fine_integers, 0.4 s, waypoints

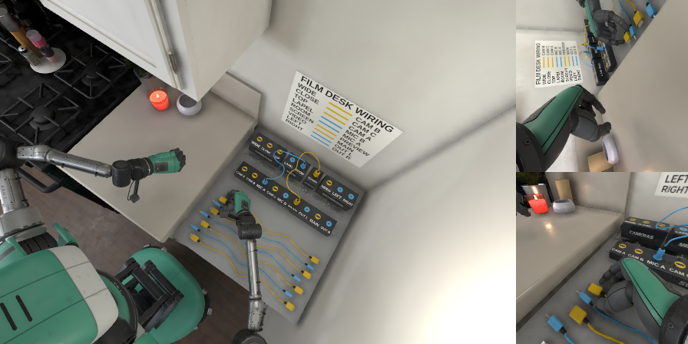R 581 -26 19, -24 55 -80, 92 39 0, 15, tips 16 26 125, 15 68 125, 6 44 74, -10 40 66, -21 39 60. L 557 198 134, 60 44 -67, -58 81 1, 10, tips 15 -29 124, 15 -64 125, 7 -44 74, -10 -40 66, -21 -39 60. Base. Camera 415 -231 1028, 32 18 -93, 67 -74 8
58131,-2566,1882,-14156,-21433,-4666,1490,1567,2602,12461,1505,6786,12540,635,4397,7425,-970,4020,6583,-2131,3940,5966,55700,19789,13424,-7106,22099,3251,955,1513,-2943,12424,1533,-6417,12539,651,-4378,7383,-965,-3980,6608,-2146,-3872,6003,0,0,0

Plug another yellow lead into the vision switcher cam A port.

58045,-2337,1212,-14162,-21431,-4652,1411,1506,2638,12471,1499,6649,12537,629,4358,7336,-981,4046,6562,-2111,3949,5970,55729,19815,13396,-7108,22103,3249,939,1512,-2952,12424,1440,-6412,12502,641,-4314,7370,-970,-3996,6534,-2129,-3871,6009,-11,12,3
